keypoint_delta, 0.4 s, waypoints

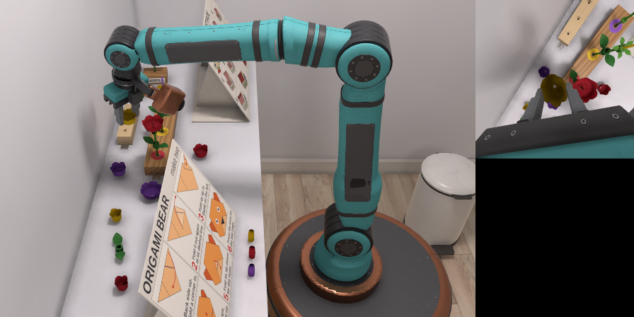R -295 844 1097, -14 98 11, 67 1 74, 41. Base. Camera 1048, 0 67 74, 100 0 0

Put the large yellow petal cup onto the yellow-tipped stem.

R573473612505501503500500495 B500500500
